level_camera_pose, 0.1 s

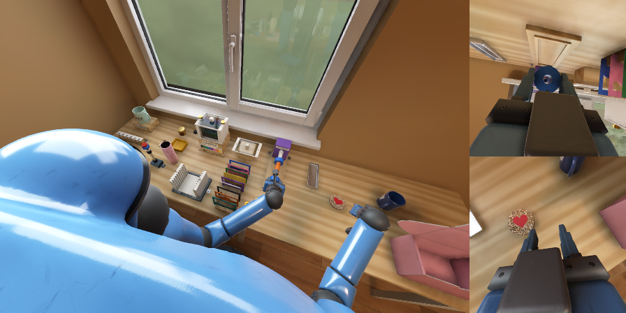R 578 733 229, 47 81 35, 71 -12 -69, 45. L 211 747 402, 25 66 71, -94 0 34, 50. Base. Camera 842, 0 79 61, 100 0 0
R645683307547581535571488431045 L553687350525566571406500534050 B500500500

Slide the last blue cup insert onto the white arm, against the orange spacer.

R644683307548581534571488430045 L553687350525566571406500534040
